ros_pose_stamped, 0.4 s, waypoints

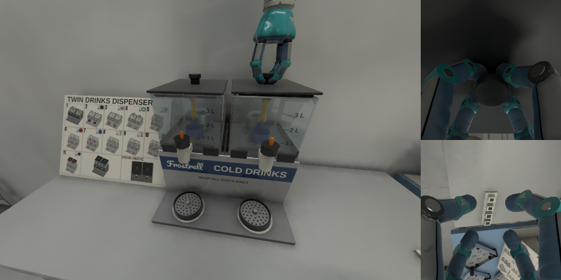R 369 -171 1017, 28 -8 -96, 91 -31 29, 42, tips 0 -28 123, 28 0 123, 0 28 123, -28 0 123. L 549 118 1078, -2 -1 -100, 92 -40 -1, 17, tips 0 16 121, 15 0 122, 0 -15 122, -16 0 122. Base. Head 30 30. Camera 155 46 1122, 75 44 -50, 51 -86 0
right_pose: {position: {x: 0.3691, y: -0.1715, z: 1.0167}, orientation: {x: 0.803, y: 0.578, z: 0.091, w: 0.115}}
right_gripper: {position: 0.0424}
right_thumb: {thumb_x: 0.0000, thumb_y: -0.0277, thumb_z: 0.1230}
right_index: {index_x: 0.0279, index_y: 0.0000, index_z: 0.1231}
right_middle: {middle_x: 0.0000, middle_y: 0.0280, middle_z: 0.1232}
right_ring: {ring_x: -0.0280, ring_y: 0.0000, ring_z: 0.1231}
left_pose: {position: {x: 0.5486, y: 0.1179, z: 1.0781}, orientation: {x: 0.836, y: 0.549, z: -0.012, w: 0.000}}
left_gripper: {position: 0.0174}
left_thumb: {thumb_x: 0.0000, thumb_y: 0.0161, thumb_z: 0.1214}
left_index: {index_x: 0.0148, index_y: 0.0000, index_z: 0.1217}
left_middle: {middle_x: 0.0000, middle_y: -0.0146, middle_z: 0.1217}
left_ring: {ring_x: -0.0158, ring_y: 0.0000, ring_z: 0.1222}
base: {forward: 0.0000, left: 0.0000, turn_left: 0.000}
head: {pan: 0.531, tilt: 0.525}

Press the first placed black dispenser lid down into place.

right_pose: {position: {x: 0.3687, y: -0.1715, z: 1.0168}, orientation: {x: 0.803, y: 0.578, z: 0.091, w: 0.116}}
right_gripper: {position: 0.0426}
right_thumb: {thumb_x: 0.0000, thumb_y: -0.0275, thumb_z: 0.1230}
right_index: {index_x: 0.0273, index_y: 0.0000, index_z: 0.1230}
right_middle: {middle_x: 0.0000, middle_y: 0.0283, middle_z: 0.1233}
right_ring: {ring_x: -0.0279, ring_y: 0.0000, ring_z: 0.1231}
left_pose: {position: {x: 0.5480, y: 0.1174, z: 1.0745}, orientation: {x: 0.836, y: 0.548, z: 0.001, w: 0.005}}
left_gripper: {position: 0.0020}
left_thumb: {thumb_x: 0.0000, thumb_y: -0.0059, thumb_z: 0.1074}
left_index: {index_x: -0.0153, index_y: 0.0010, index_z: 0.0996}
left_middle: {middle_x: 0.0000, middle_y: 0.0148, middle_z: 0.1011}
left_ring: {ring_x: 0.0167, ring_y: 0.0010, ring_z: 0.0996}
